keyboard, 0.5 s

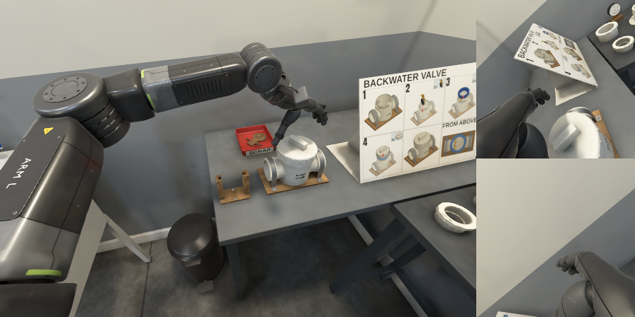R 555 84 112, 30 21 93, 95 2 -31, 96, tips 15 -12 123, 21 106 124, 4 106 125, -13 107 122, -28 104 102. L 148 300 416, 8 100 4, -89 9 -44, 96, tips 15 31 112, 21 -124 112, 4 -124 113, -13 -124 110, -29 -120 89. Base. Head 18 33. Camera 465, -4 67 74, 100 5 0

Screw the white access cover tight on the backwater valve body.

L> a8 r47 s7 i10 q6 l16
